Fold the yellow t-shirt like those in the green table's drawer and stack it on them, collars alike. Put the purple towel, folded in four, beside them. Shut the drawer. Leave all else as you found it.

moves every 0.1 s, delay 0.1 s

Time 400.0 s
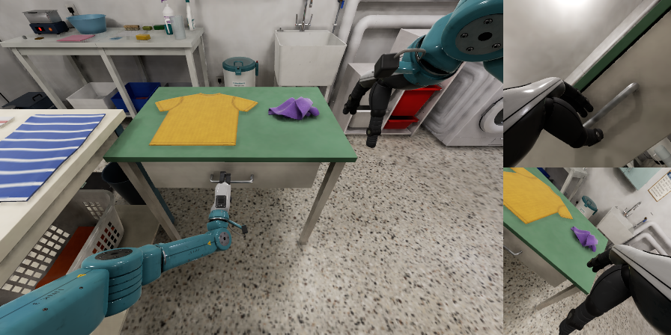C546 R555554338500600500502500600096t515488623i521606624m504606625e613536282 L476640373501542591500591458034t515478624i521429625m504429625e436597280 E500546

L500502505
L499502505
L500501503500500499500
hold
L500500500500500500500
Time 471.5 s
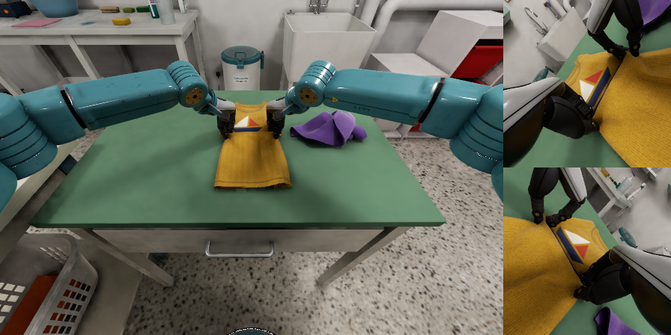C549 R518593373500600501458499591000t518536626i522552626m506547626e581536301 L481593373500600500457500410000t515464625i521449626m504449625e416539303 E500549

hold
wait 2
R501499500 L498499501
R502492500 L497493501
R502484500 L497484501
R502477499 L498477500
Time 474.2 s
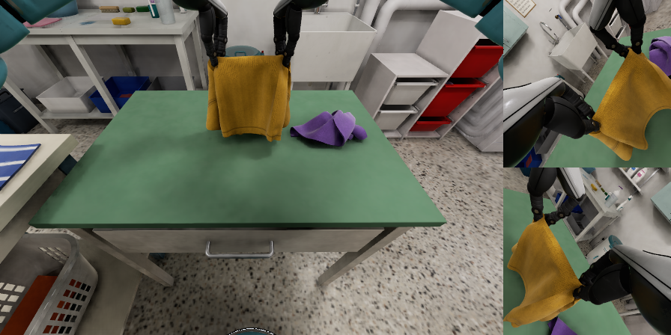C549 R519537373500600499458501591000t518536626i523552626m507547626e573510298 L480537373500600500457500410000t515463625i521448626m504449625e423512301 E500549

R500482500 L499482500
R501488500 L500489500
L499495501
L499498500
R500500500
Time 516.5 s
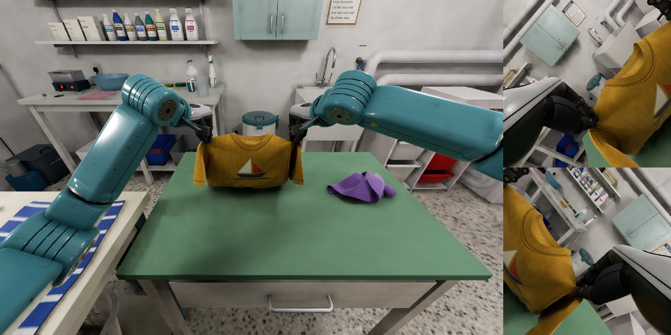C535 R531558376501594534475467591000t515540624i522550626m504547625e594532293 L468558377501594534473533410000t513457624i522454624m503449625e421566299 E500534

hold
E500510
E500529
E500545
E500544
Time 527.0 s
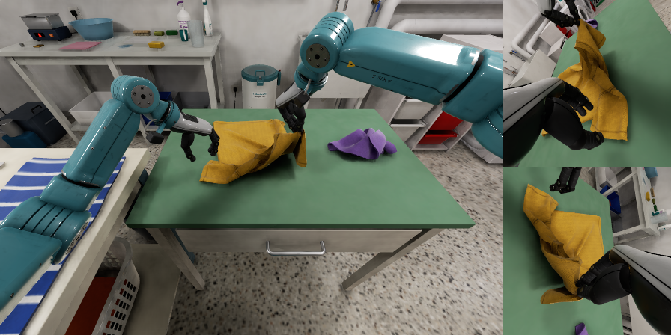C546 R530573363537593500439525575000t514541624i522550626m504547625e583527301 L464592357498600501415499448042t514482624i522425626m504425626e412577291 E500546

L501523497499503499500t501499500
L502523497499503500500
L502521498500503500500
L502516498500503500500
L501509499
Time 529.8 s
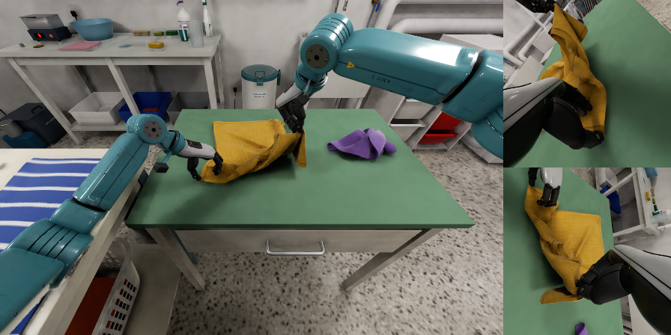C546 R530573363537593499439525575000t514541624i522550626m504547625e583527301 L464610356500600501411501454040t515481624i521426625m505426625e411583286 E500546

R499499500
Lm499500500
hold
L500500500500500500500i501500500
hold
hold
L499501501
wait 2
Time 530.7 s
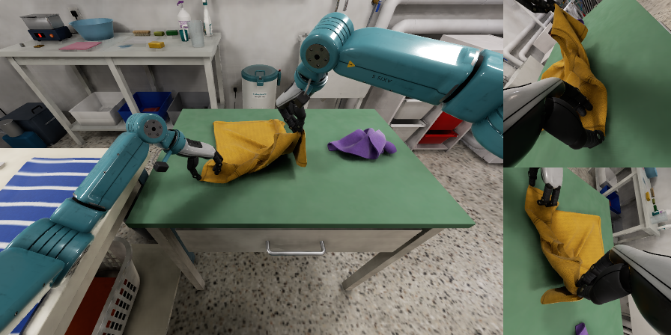C546 R530573363537593500439525575000t514541624i522550626m504547625e583527301 L465609356500600501411501454040t515481624i521426625m504426625e412583287 E500546

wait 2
Lt500495500i500504500m500505500
L502502501
L503503501i500504500m500505500
L503504501t500496500i500504500m500505500
L503505502t499496500i500504500m500505500
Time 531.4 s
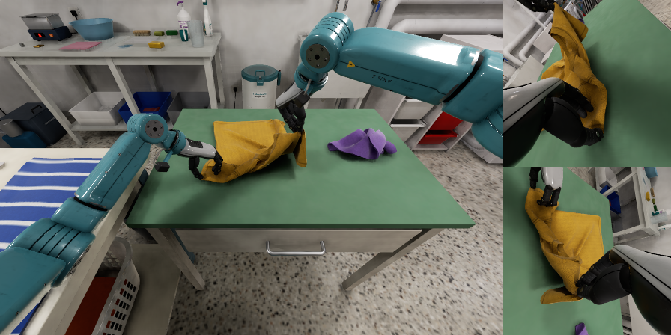C546 R530573363537593500439525576000t514541624i522550626m504547625e583527301 L465610357500600501411501454031t516476624i521430625m504431625e413583287 E500546

L503505502t499496500i500504500m500505500
L502504501t500496500i500503500m500504500
L502504501t500495500i500503501m500504501
L502504501t500495500i500503501m500504501
L502505501t500495500i500503501m500505500
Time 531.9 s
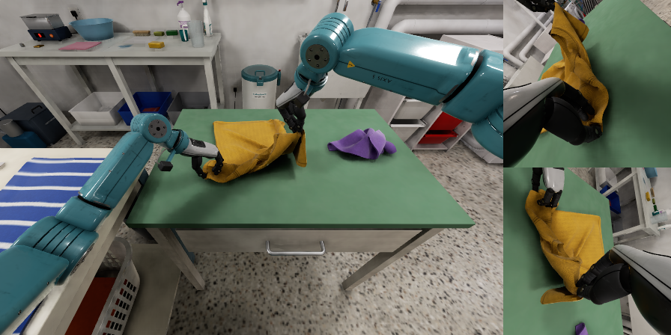C546 R530573363537593500439525575000t514541624i522550626m504547625e583527301 L467610358501600502411501454018t515471625i521438625m504439625e414583288 E500546

L502505501t500495500i500504500m500505500
L502505501t500495500i500505500m500505500
L502504501t500495500i500504500m500505500
L501505501t500494500i500504500m500505500
L501505500t500494500i500504500m500505500
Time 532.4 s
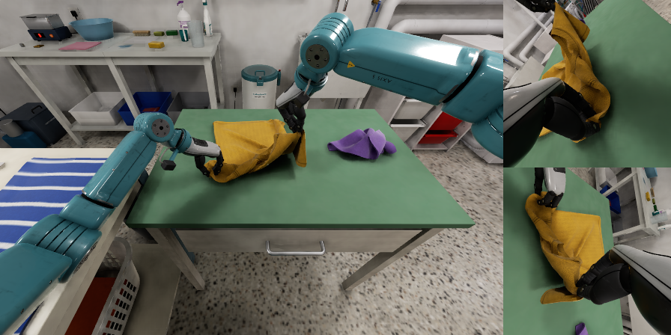C546 R530573363537593500439525575000t514541624i522550626m504547625e583527301 L468610358501600502411501454004t515464625i521445625m504446625e415583289 E500546

Lt500493499i500504500m500505500
Lt500491499i500505500m500506500
L499505500t500496499i500506499m500503500
Lt500494498i500504499
L499505499t501483494i499509496m501506497
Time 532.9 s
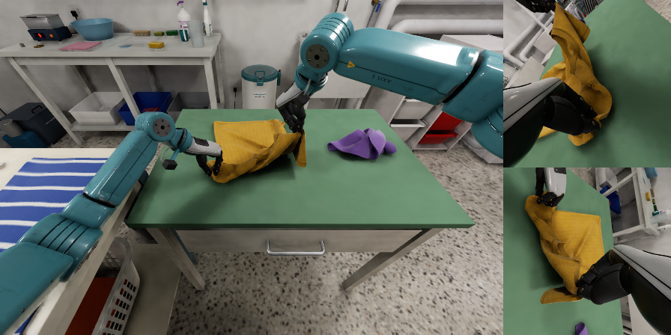C546 R530573363537593500439525576000t514541624i522550626m504547625e583527301 L469610359501600502411501454000t515464626i522448626m503451626e415582289 E500546

Lt502472489i498515493m501509495
Lt503464484i497520490m501511493
Lm501510494
L499504499i494519491
L499504500
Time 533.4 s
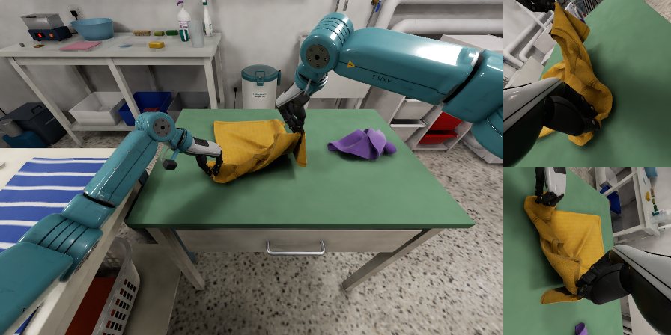C546 R530573363537593500439525576000t514541624i522550626m504547625e583527301 L469610359500600502411501454000t516462626i523449626m508452625e415583289 E500546

hold
hold
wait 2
Le492495501
Le483486503
Le480481504
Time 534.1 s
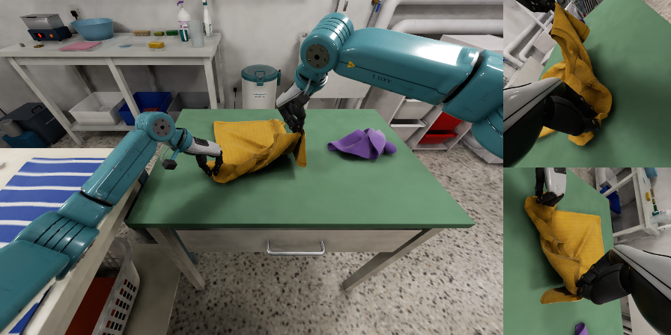C546 R530573363537593500439525575000t514541624i522550626m504547625e583527301 L469610359500600502411501454000t516462626i523449626m508452625e412579290 E500546

Le481479504
Le482478505
Le484477505
Le487477505
Le489477505
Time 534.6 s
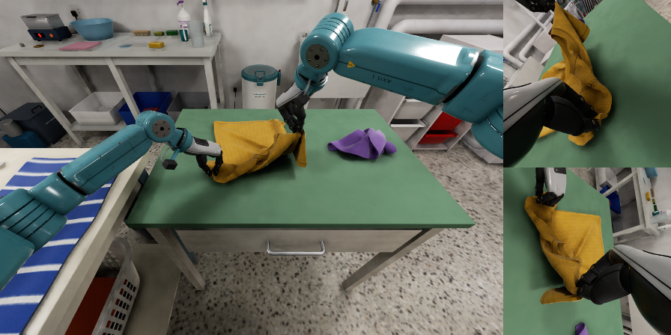C546 R530573363537593500439525575000t514541624i522550626m504547625e583527301 L469610359500600502411501454000t516462626i523449626m508452625e403567292 E500546

Le491476505
Le493476505
Le495476505
Le496476505
Le498477505
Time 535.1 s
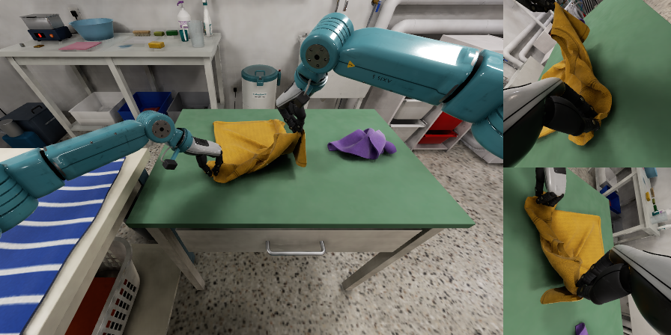C546 R530573363537593500439525576000t514541624i522550626m504547625e583527301 L469610359500600502411501454000t516462626i523449626m508452625e400554295 E500546

hold
hold
hold
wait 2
R503501497 L498500499
R506501493 L496496498
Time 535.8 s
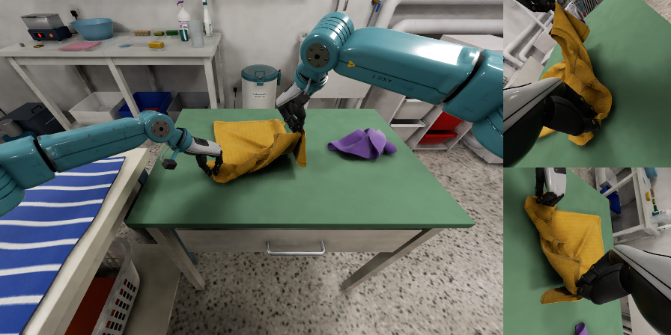C546 R530573363537593500439525575000t514541624i522550626m504547625e584527300 L469609358500600502411501454000t516462626i523449626m508452625e399550296 E500546

R510500490 L495490498
R511500488 L495485497e494490498
R512501487 L495484497e494489498
R513502488 L495486497e495491498
R513504488 L495487498
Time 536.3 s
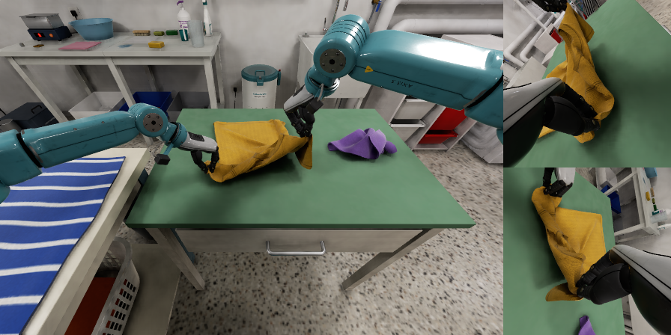C546 R536573357537593500439525576000t514541624i522550626m504547625e592527297 L466603357500600502411501454000t516462626i523448626m508452625e396546294 E500546

R512505488 L496488498
R512506488 L496489498
R512506488 L496490498
R512506488 L495490497
R511506488 L496490497
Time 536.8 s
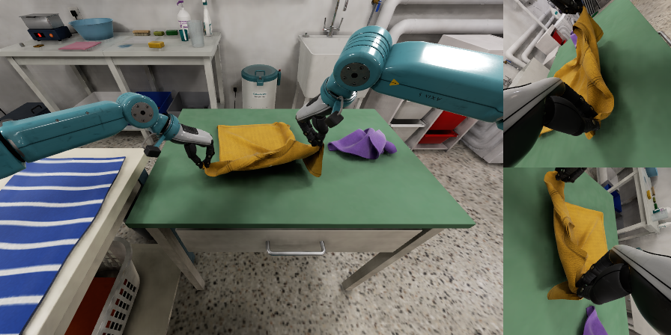C546 R542576350537593500439525576000t514541624i522550626m504547625e600529292 L464597356500600501411501454000t516462626i523448626m508452625e393543293 E500546

R509505491 L497493498
R506503495 L497496499
R503501498 L498498500
hold
hold
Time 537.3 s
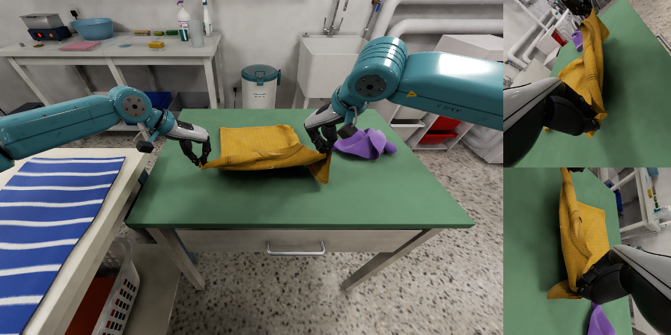C546 R546578347537593500439525576000t514541624i522550626m504547625e603530290 L462594355500600501411501454000t516462626i523448626m508452625e392542292 E500546

hold
R500500500
hold
hold
hold
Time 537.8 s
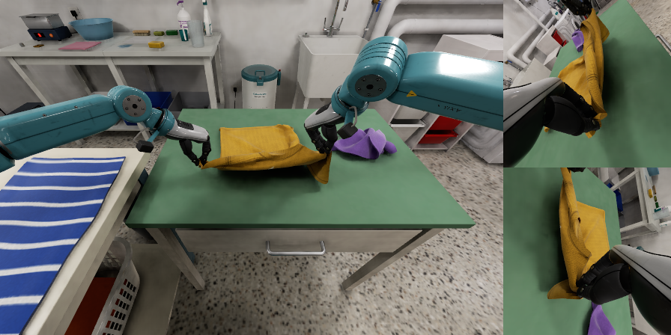C546 R546578347537593500439525576000t514541624i522550626m504547625e603530290 L462594355500600501411501454000t516462626i523448626m508452625e393542292 E500546

R500504498 L499501499
R499509497 L498502498
R497514496 L495503497
R494516495 L493504497
R492515494 L492504497
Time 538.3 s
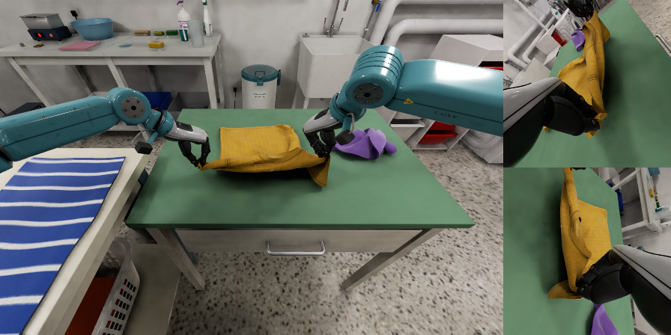C546 R545582346537593499439525576000t514541624i522550626m504547625e603532290 L461595354500600501411501454000t516462626i523448626m508452625e391543291 E500546

R490514494 L491505497
R489514494 L490505497
R489514493 L489506497
R489513494 L489506497
R488513494 L489506497
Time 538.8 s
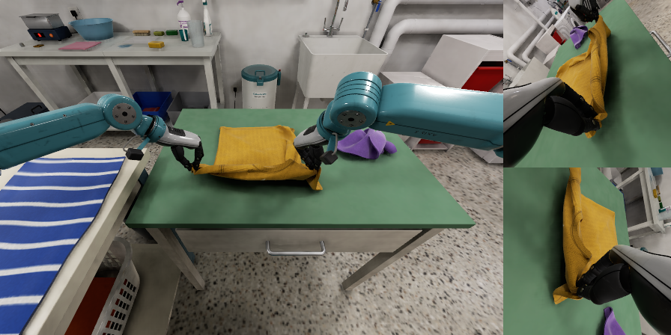C546 R539590342538593500439525576000t514541624i522550626m504547625e601535292 L456598353500600501411501454000t516462626i523448626m508452625e387544288 E500546

R488513494 L489506497
R489513493500501501500 L489506497
R489513493500502503500 L490506497
R490513493501503504500 L490507497
R490513493502504504500 L490507497
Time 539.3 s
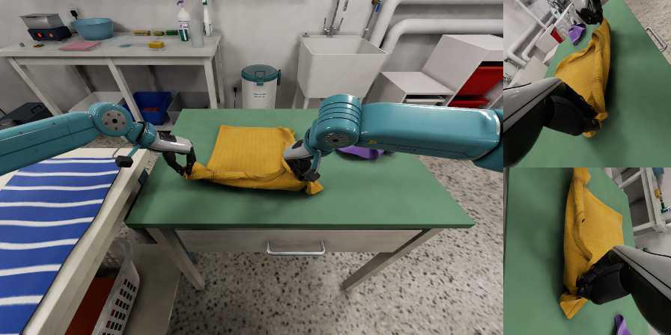C546 R533597339535594499440523577000t514541624i522550626m504547625e598539294 L450601351500600501411501454000t516462626i523448626m508452625e384546285 E500546

R491513493501504504500 L490507497
R491513493501504505500 L490507497
R491513493501504505500 L491507497
R493510494501503503500 L493505497
R495507496501502502500 L495503498e498497498
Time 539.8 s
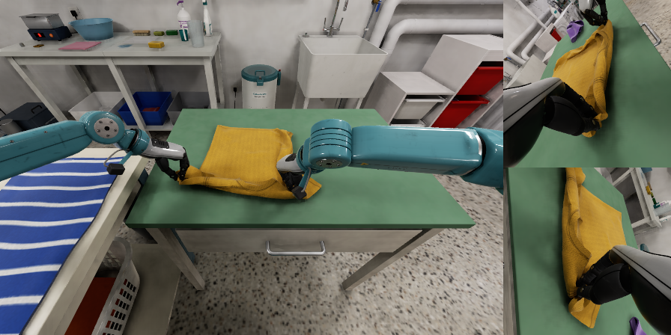C546 R528604335527596499445517582000t514541624i522550626m504547625e597544294 L445605350500600501411501454000t516462626i523448626m508452625e382547282 E500546

R497503498
hold
L500501500
hold
hold
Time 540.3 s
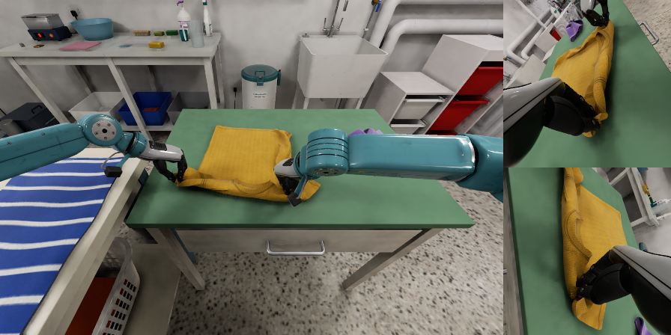C546 R527605334526597499446515582000t514541624i522550626m504547625e597545294 L444606349500600501411501454000t516462626i523448626m508452625e382547282 E500546

hold
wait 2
R501501500501502503500t504524489i498484492m501496496 Lt502471487i497516492m497507495
R502501499501505507500t502507496i499500499m500507499 L499501500t500488495i498502498m497495499
R502501499501506509500t501490500i500512500m500514501 Lt500507498i499493498m498486500
R501501499501505508500t501484501i501516500m500517501 L499501500t500514499i501490499m499482501
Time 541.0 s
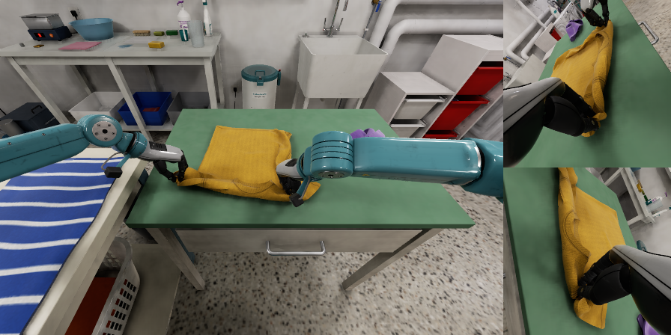C546 R527606334518598499449510586000t514540623i521555626m504554624e600547292 L444606349500600501411501454001t515461624i521445625m505446625e381547282 E500546

R501502499501503504500t501482501i500516499m500516501 Lt500516500i501484500m500485500
Rt500490501i500509500m500509501 Lt500510500i500488501m500491500
R500500500t500497500i500503500 Lt500503500i500494500m500497500
Ri500499500
Ri500499500 Lt500499500i500501500
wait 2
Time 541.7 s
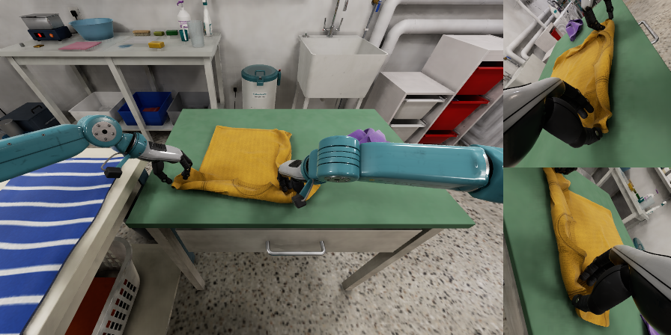C546 R527606334514599500451507587029t515525624i521568625m504569626e602548291 L444606349500600501411501454029t515475624i521432625m504431625e381547282 E500546

hold
R501500495500503503500 L496501497500498500500
R503501490500507506500 L492501493500496500500
R505501485501510508500 L489501490500494500500
R505501482501512509500 L487500488499492500500
R505501480500511507500 L486500487499492500500
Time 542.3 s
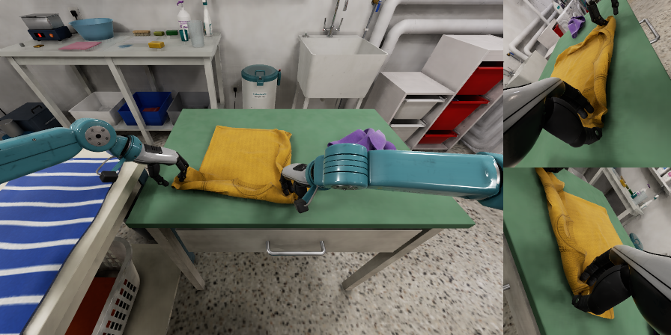C546 R528606329505600500461502592029t515525624i521568625m504569626e607551286 L440607346500600501415501448029t515475624i521432625m504431625e377546276 E500546

R505500481500509504500 L487498487500492500500
R505496485500508502500 L490494488500492500500
R505490490500506500500 L494489490500492500500
R505486498500503500500 L500486494499494500500
R505484505 L505485499499495500500
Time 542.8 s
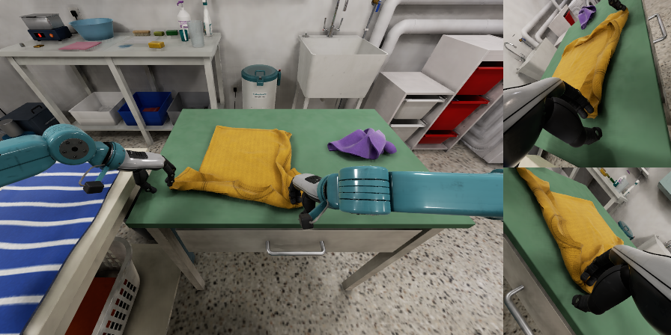C546 R530603321499600500475500597029t515525624i521568625m504569626e610551284 L435603340500600501424501435029t515475624i521432625m504431625e372544269 E500546

R506483508 L507484502500496500500
R505482509 L508484502500496500500
R504482509 L508484502500496500500
R505483509 L508484502500497500500
R505482509 L509484502500497500500
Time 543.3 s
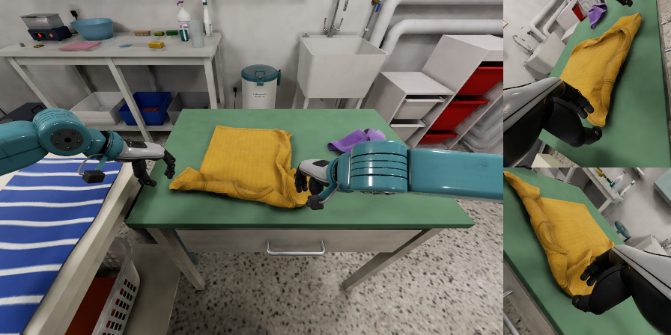C546 R533594326499600500475500597029t515525624i521568625m504569626e611545283 L439595341500600500429500430028t515475624i521432625m504431625e373541271 E500546

R505482509e501486500 L509483502500496500500
R505483508 L508483502500496500500
R505483508 L507485501500496500500e503491505
R504487506 L506488501500497500500
R502491504 L504492501
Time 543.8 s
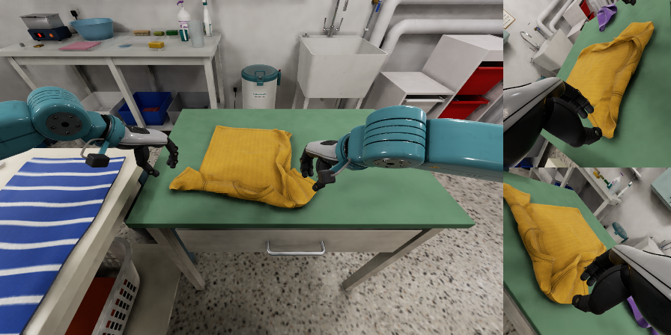C546 R536585330499600500475500597029t515525624i521568625m504569626e612540283 L443586341500600500434500425028t515475624i521432625m504431625e375537274 E500546

R501496502 L502496501500499500500
R500499501
hold
hold
R496502504500499500500t500502500i500497500m500496499 L506502503t500498500i500502500m500503500
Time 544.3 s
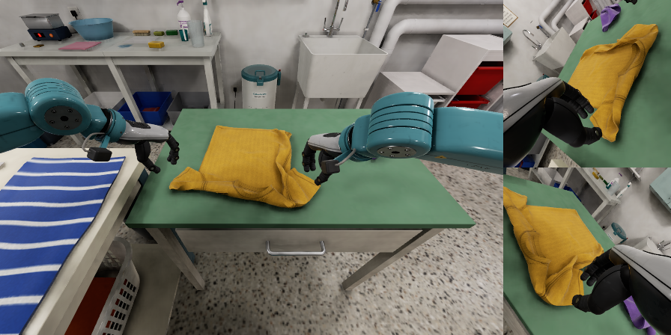C546 R536583331499600500475500597029t515525624i521568625m504569626e612539283 L444584342500600500435500424028t515475624i521432625m504431625e375537274 E500546

R492504509500497500500t500508500i500491500m500490499 L512504507t500493500i500508500m500508500
R489505513500494499500t500504500i500496500m500497500 L518505511500499500500t500489500i500510500m500511500
R487506515500493499500t501508498i500495498m500498499 L521506513500498500500t501495499i500504499m500502499
R486506516500493500500t500501500i500497500m500498500 L522506514500498500500t500501500i500502500m500501500
R486506516500493500500t500502500i500496500m500495500 L522506514500498500500t500498500i500502500m500502500
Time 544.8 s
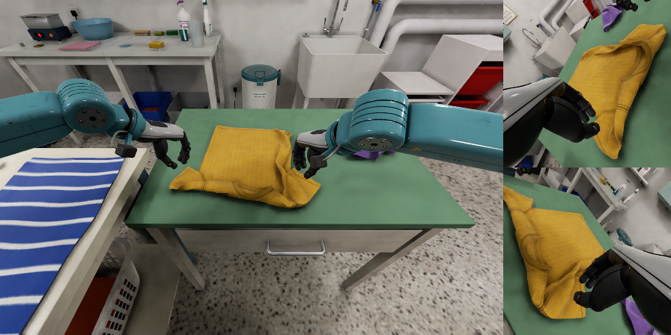C546 R530586338500600500466500594014t515533623i521561625m504563625e607540287 L453587347500600500437500423013t515467624i521440625m504439625e382538283 E500546

R486506516500493500500t500501501 L523507513500498500500t500499501
R485506516500493500500t500503500i500497500m500497500 L523507513t500497500m500503500
R485506516501493501500t500504500i500499500 L522506514501498500500t500496499i500503499
R486507516501493501500t501509497i500494498m500497499 L522506514t501487496i499509497m500504498e520500516
R486508516500493500500t500501500i500499500m500499500 L523507513500498499500t500499500i500501500m500501500e520500515
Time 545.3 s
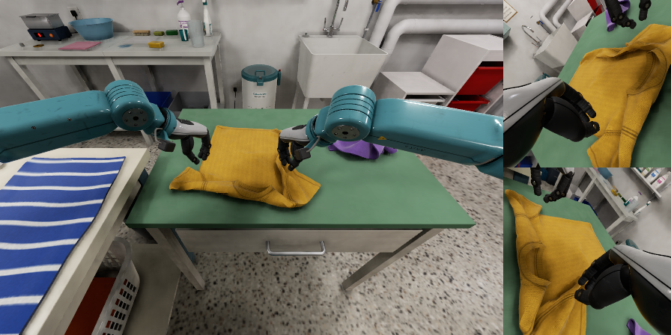C546 R522589347500600500453500588005t516537624i521556625m504557625e600543293 L466591355500600500439500421002t516462623i521445624m504443625e392539292 E500546

R486508515500493500500t500503499i500498499m500499499 L522507513500498499500t500495498i500503499m500502499
R486512513501493500500t500508498i500495499m500497499 L520512511t499505502i501496502m500498501
R487516510501494500500t499498501i500502501m500501501 L518515508501499500500t500500501i500499500m500501500
R490521507t500499500i500501500m500500501 L513519504t501495499i500503499m500502500
R492524504t500495502i500504501m500502501 L509522502t500502501i500498501m500499501
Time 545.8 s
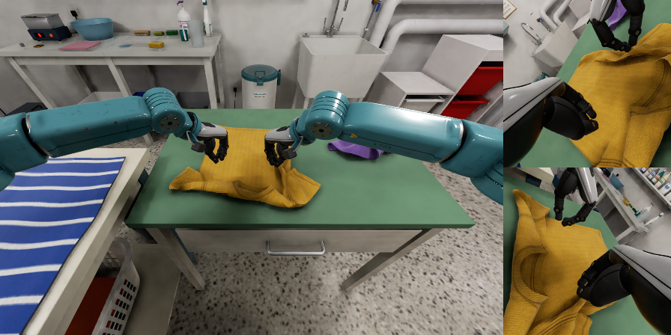C546 R516597353501600500444500583002t515539623i521555625m504556625e592546297 L476598360500600500441500419000t515460623i521446624m504445625e402543298 E500546

R492525500t500497501 L507524500i500497501
R494525499 L506523499
R495520499 L504518499m500499500
R497513500500500500500 L502512500
R499506500 L501506500
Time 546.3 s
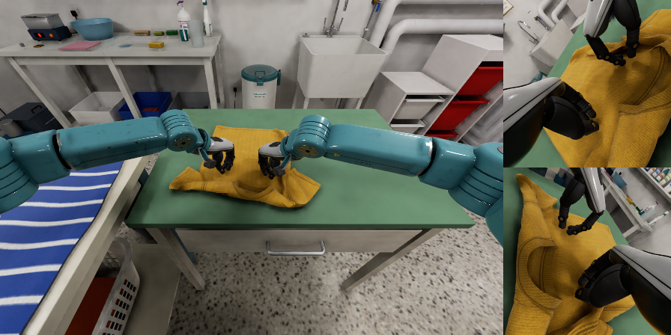C546 R513608353500600500444500583006t515536624i521557625m504557625e589552297 L479608359500600500441500419006t515463624i521443625m504443625e405548299 E500546

hold
hold
R500500495 L500500495
R501500490 L500500490
R502500486 L500500486e493496497
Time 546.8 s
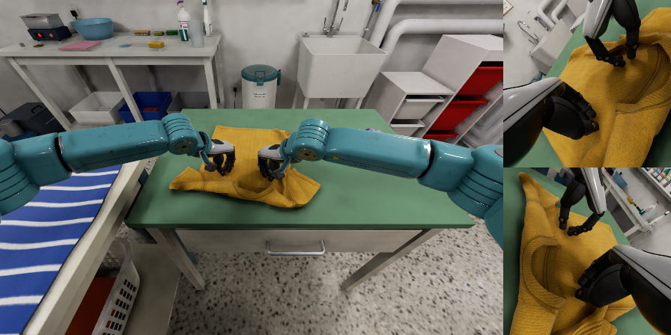C546 R513609351500600500444500583006t515536624i521557625m504557625e590553297 L479609357500600500441500419006t515463625i521443625m504443625e404549298 E500546

R502500484 L501500484
R501500482 L501499483
R501500482 L501500482
R501500482 L501500482
R502501482 L500500482
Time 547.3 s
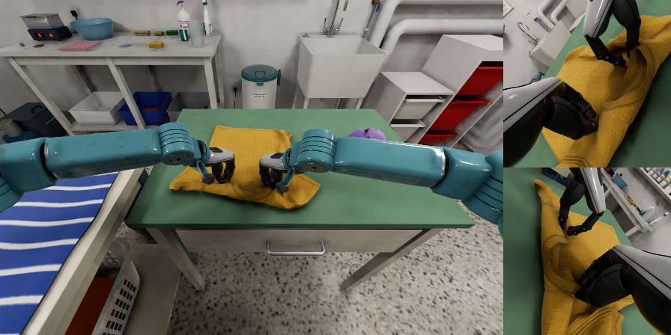C546 R513609342500600500444500583006t515536624i521557625m504557625e595553294 L479609348500600501441501419006t515463625i521443625m504443625e400548296 E500546

R502501482 L501500482
R502500482 L501501482
R502500482 L501500482
R501500482 L500500482
R501500482 L500500482
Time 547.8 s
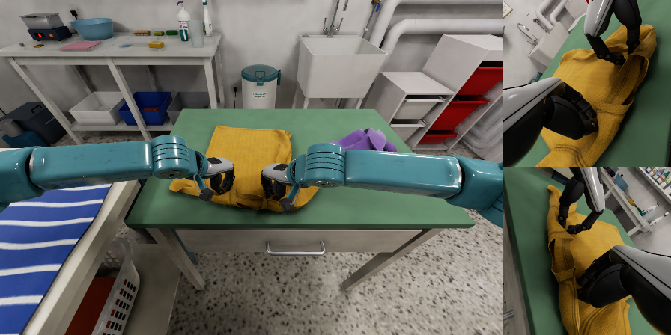C546 R514609332500600500444500583006t515536624i521557625m504557625e598554292 L479609338500600501441501419006t515463625i521443625m504443625e396550294 E500546

R501500482 L501500482499499501500
R502501482 L502500483e498498499
R502501482 L501500483
R502500482 L500500482
R501500482 L500501482
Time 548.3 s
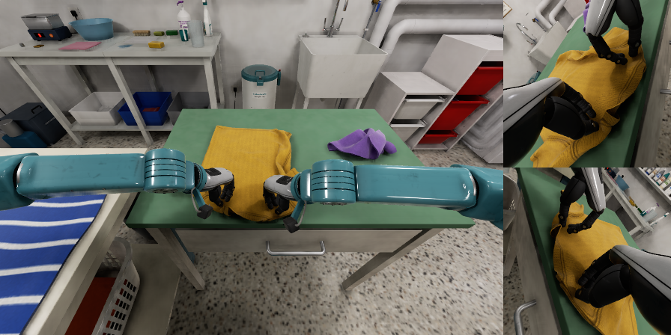C546 R515609322500600500444500583006t515536624i521557625m504557625e601555290 L479609328500600500442500419006t515463625i521443625m504443625e394550292 E500546

R501500482 L501500482
R502499482 L501499483
R503494485 L500494485
R504489489 L499490489
R504485493 L498486493
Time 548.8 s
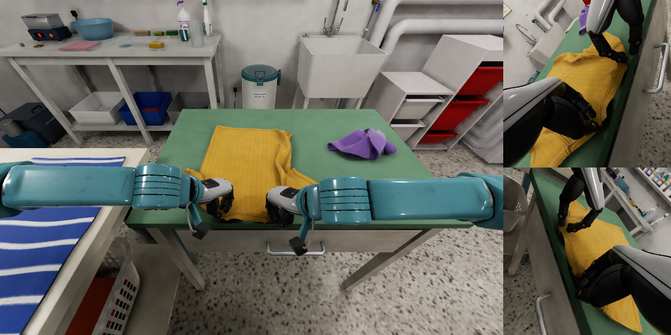C546 R516606314500600500444500583006t515536624i521557625m504557625e603555288 L479606320500600500442500419006t515463625i521443625m504443625e392550291 E500546

R504484496 L497484496
R504483498 L497482497
R505483499 L498482497e497486500
R505483498 L498483497
R505483498500499500500 L497484498
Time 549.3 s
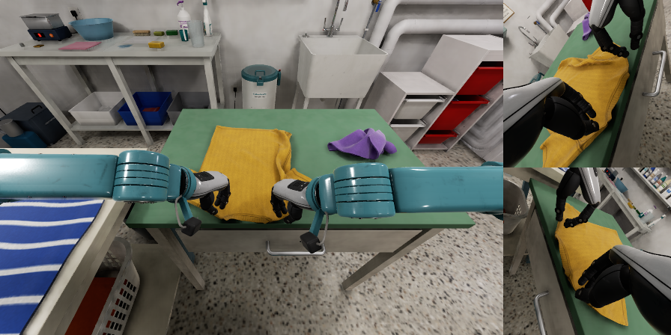C546 R519597312500600500444500583006t515536624i521557625m504557625e606550287 L478597318500600500442500419006t515464625i521443625m504443625e390544290 E500546

R503487498 L498487498
R502492499 L499491499
R501496500
hold
L500500500
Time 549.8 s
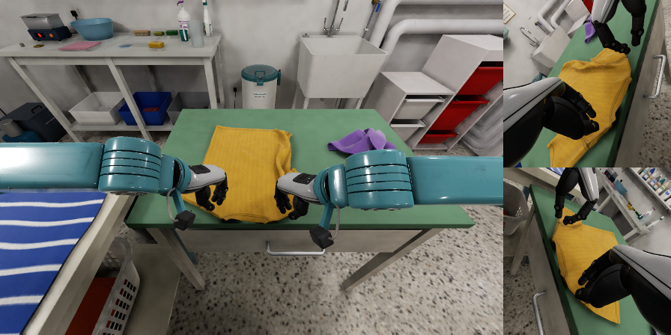C546 R520593311500600500443500582006t515536624i521557625m504557625e607547287 L477593318500600500442499419006t515464625i521443625m504443625e390542290 E500546

hold
B501499500
B507495496
B518487490
B530478484
B538472479
B543468477
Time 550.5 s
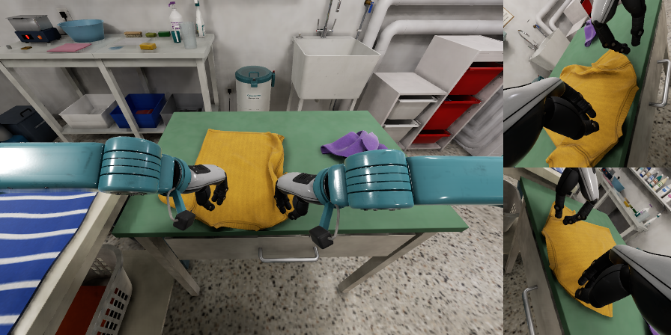C546 R520593311500600500443500582006t515536624i521557625m504557625e610547288 L477593318500600500442500419006t515464625i521443625m504443625e392542294 E500546

B544468477
B540470478
B532476482
B522484488
B510493494
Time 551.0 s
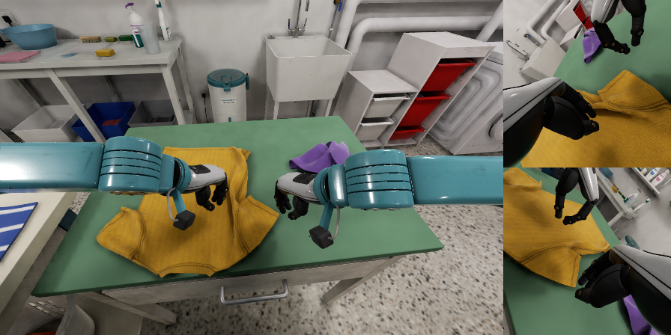C546 R519593311500600500443500582006t515536624i521557625m504557625e607547287 L477593318499600499442499419006t515464625i521443625m504443625e390542291 E500546

hold
hold
hold
hold
hold
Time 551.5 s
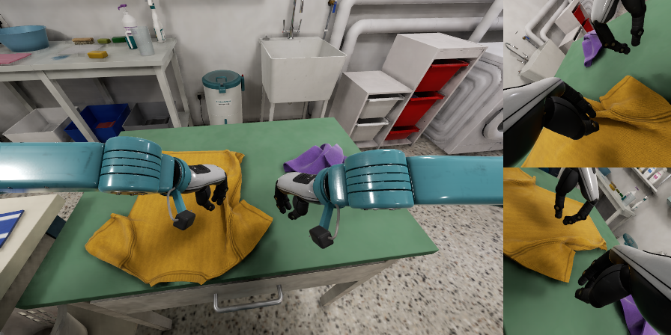C546 R520593311500600500443500582006t515536624i521557625m504557625e607547287 L477593318500600500442499419006t515464625i521443625m504443625e390542290 E500546

hold
E503504
E513516
E523528
E523529
hold
